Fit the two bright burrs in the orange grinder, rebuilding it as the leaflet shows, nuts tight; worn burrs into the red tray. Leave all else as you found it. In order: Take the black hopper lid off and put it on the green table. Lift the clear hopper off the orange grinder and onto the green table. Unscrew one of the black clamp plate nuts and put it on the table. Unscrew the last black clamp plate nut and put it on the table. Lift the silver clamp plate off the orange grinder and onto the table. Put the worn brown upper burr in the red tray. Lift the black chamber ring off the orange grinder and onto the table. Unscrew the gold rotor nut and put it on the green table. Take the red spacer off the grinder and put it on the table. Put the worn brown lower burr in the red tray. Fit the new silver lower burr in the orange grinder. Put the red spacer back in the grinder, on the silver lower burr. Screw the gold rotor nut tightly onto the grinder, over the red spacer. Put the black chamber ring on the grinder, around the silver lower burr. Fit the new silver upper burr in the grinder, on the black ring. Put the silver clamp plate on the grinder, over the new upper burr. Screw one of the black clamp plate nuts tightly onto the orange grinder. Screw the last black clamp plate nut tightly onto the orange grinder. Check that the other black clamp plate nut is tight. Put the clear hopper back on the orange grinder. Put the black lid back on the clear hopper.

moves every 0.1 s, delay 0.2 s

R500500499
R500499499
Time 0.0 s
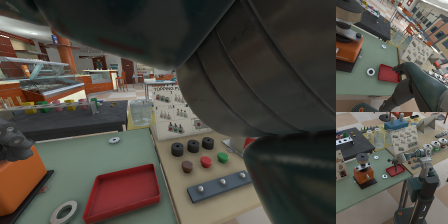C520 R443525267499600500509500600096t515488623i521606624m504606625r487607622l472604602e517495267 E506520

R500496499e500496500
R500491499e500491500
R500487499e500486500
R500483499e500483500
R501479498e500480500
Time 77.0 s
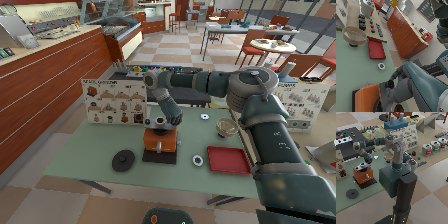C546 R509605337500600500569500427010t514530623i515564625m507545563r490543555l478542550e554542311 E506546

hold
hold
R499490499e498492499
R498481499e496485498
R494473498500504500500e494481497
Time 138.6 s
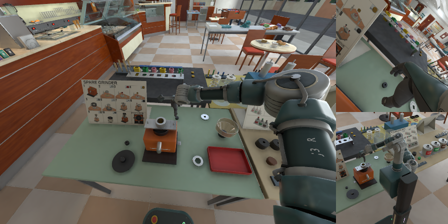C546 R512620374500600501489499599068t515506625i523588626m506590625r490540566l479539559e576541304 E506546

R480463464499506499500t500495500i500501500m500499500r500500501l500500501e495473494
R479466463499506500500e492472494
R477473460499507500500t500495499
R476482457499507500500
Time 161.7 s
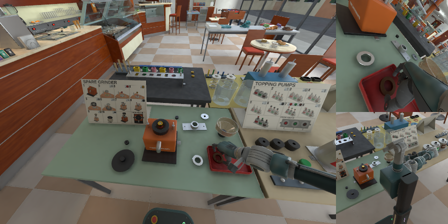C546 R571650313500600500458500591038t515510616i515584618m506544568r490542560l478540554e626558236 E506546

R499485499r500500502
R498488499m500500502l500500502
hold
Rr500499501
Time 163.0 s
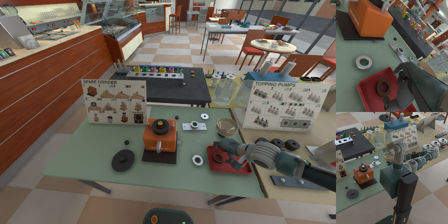C546 R571643313500600500458500591050t516503621i517593623m506544588r490540566l478539560e626557233 E506546

Rt499493499m502539508
Rm501518500
hold
hold
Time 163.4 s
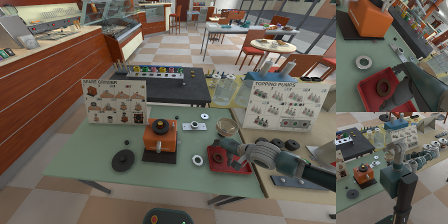C546 R571643313500600500458500591096t515489623i523605624m506600626r490540566l478539560e626557233 E506546

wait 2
R493492503500501500500
R486484507500502500500
R474479513500504500500
R465478518500505500500
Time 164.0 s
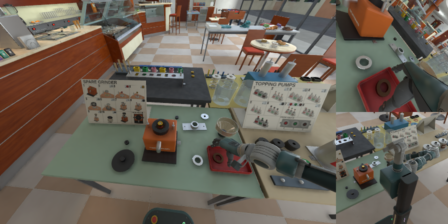C546 R570641314500600500459500591096t516488623i524604625m506606625r490540566l478539560e626557235 E506546

R458477521500507500500e493495544
R456476521500508500500
R455476519500509499500
R455477517500509499500
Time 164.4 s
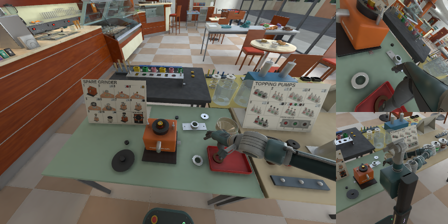C546 R556632321500600500467500594096t516488623i524604625m506606625r490540566l478539560e623555251 E506546

R454477516500510500500
R454477516500510500500e472491551
R453477515500510500500e466490551
R453477513500510499500e462489549
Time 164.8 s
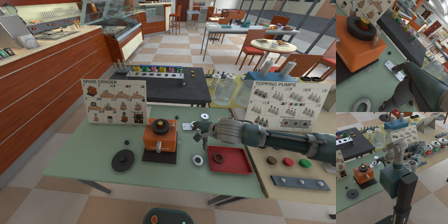C546 R538622329500600500480500598096t516488623i524604625m507606625r490540566l478539560e614553273 E506546

R452479511500510499500e459491546
R451481511501510500500e454491543
R449484509501510500500e450491540
R449485508500509500500
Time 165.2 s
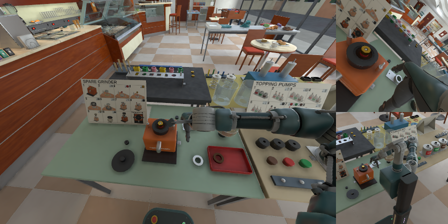C546 R519614334500600500494500600096t516488623i524604625m507606625r490540566l478539560e597549292 E506546

R453489506500507500500
R460493504500506500500
R471498502
R480500501500502500500
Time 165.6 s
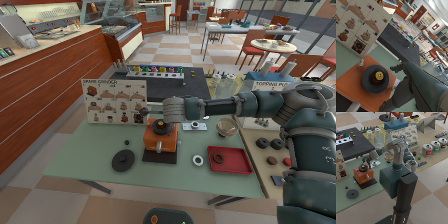C546 R500608338500600500506500600096t516488623i524604625m507606625r490540566l478539560e578547304 E506546

R489501500
hold
hold
hold
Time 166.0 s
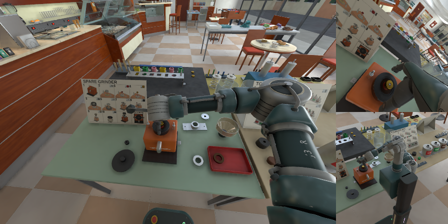C546 R493608339500600499509501600096t516488623i524604625m507606625r490540566l478539560e572548307 E506546

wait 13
R499501500
R500503500
R500505500
R500505500
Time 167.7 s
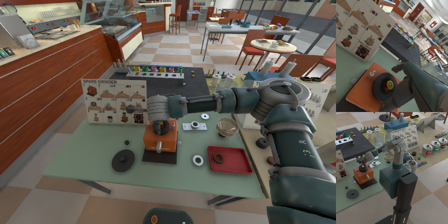C546 R493609339500600500509500600096t516488623i524604625m507606625r490540566l478539560e572548307 E506546

R499505499
R499505499e499500500
R499505499
R499505499501501500500
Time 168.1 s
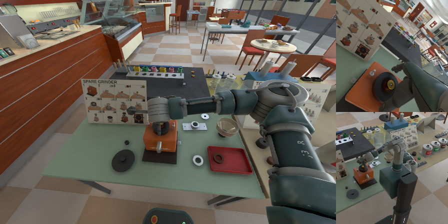C546 R493611339500600500509500600096t516488623i524604625m507606625r490540566l478539560e572549307 E506546

R499505499
R498505499
R498505499
R499505499
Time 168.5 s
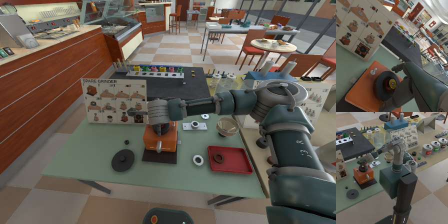C546 R493612339500600500510500600096t516488623i524604625m507606625r490540566l478539560e572549307 E506546

R499505499
R499505499
R499504499
hold
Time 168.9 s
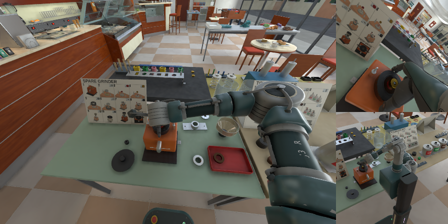C546 R493615339500600500510500600096t516488623i524604625m507606625r490540566l478539560e571550307 E506546

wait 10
Rt499510501i500495500m500495500
Rt499515501i500490500m500489500
Rt500515501i500489500m500487500
Rt500501501i500504499m500488500
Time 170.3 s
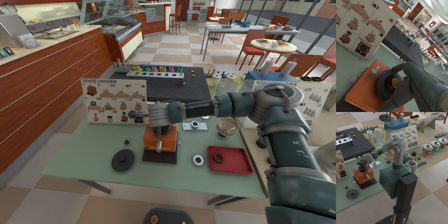C546 R493615339500600500510500600095t515492624i523601626m506604625r490540566l478539560e572551307 E506546

Rt500508502i500502501m500499501l500500499
Rt500517501i499497502m500496500r500500497l501500497
Rt501529500i499489502m500493500
Rt501525500m500491500r500500497
